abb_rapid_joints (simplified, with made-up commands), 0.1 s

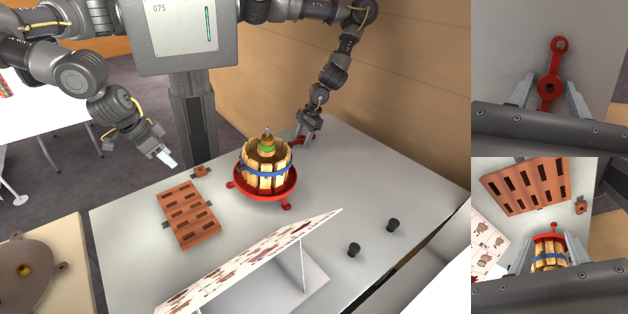R joints 101 32 -114 113 -47 12 -112, 458 -112 223, -11 41 -91, -97 -26 0, 50. L joints 60 82 -117 121 -31 -20 -145, 239 429 16, 4 -20 -98, -98 -21 0, 51. Torso joints 786. Base. Camera 1011 -44 669, -74 16 -65, 24 97 -3
T_ROB_R: MoveAbsJ [100.8,31.8,-113.7,113.3,-47.0,11.7,-112.5], v10, fine, tool0;
T_ROB_R: g_MoveTo 50.2;
T_ROB_L: MoveAbsJ [60.3,81.7,-117.2,121.4,-31.1,-20.1,-145.1], v10, fine, tool0;
T_ROB_L: g_MoveTo 51.2;
Set_torso [786.1];
Set_base [0.0,0.0,0.0];

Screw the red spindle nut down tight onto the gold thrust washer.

T_ROB_L: MoveAbsJ [60.3,81.8,-117.2,121.2,-31.1,-20.0,-145.2], v10, fine, tool0;
T_ROB_L: g_MoveTo 19.6;
Set_base [0.1,0.0,0.0];
